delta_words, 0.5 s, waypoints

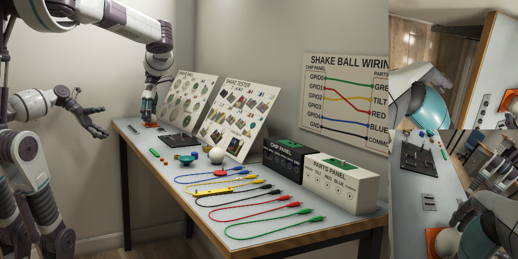R -226 375 1854, -3 100 1, -25 0 -97, 62, tips 21 17 153, 33 100 155, 9 100 155. L -452 392 1791, 94 10 -33, 1 -97 -26, 119, tips 22 14 152, 30 -130 154, 6 -130 154. Base. Camera 424, 0 23 97, 100 0 0

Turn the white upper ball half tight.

R right 2 up 1 away 1 ccw 5 tipright 1t500500500i500500500m500500500 L right 0
